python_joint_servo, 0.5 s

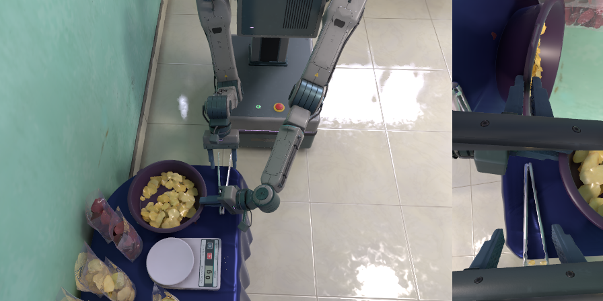R joints 21 -10 116 -5 -108 0, 598 -175 92, 49 9 -87, -1 -99 -10, 62. L joints 60 -22 21 57 -73 -3, 722 -230 68, -9 -91 -40, -7 -40 92, 9. Torso joints 295. Camera 1205 -132 1239, -50 -3 -87, -4 100 -1
right.servo_j([0.371, -0.177, 2.024, -0.094, -1.879, 0.001])
right.gripper.move(0.062)
left.servo_j([1.041, -0.381, 0.364, 0.989, -1.278, -0.052])
left.gripper.move(0.009)
torso.move(0.295)

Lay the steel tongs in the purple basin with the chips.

right.servo_j([0.350, -0.162, 1.956, -0.086, -1.785, 0.014])
left.servo_j([1.041, -0.380, 0.362, 0.984, -1.278, -0.052])
left.gripper.move(0.008)
